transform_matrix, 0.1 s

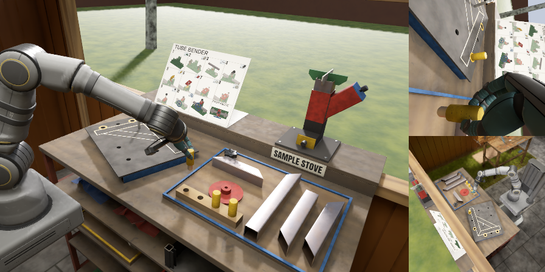R 447 -279 131, 35 -34 -87, 70 72 0, 18, tips 13 25 104, 18 56 105, 3 55 105. Base. Camera -132 -738 604, 72 50 -48, 59 -80 4
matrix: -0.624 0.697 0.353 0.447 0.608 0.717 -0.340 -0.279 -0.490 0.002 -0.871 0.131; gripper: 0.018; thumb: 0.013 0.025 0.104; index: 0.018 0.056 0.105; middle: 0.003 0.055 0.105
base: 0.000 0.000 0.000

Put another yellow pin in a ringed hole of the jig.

matrix: -0.665 0.645 0.376 0.480 0.563 0.764 -0.315 -0.224 -0.491 0.002 -0.871 0.134; gripper: 0.003; thumb: 0.014 0.036 0.101; index: 0.017 0.047 0.102; middle: 0.004 0.052 0.104
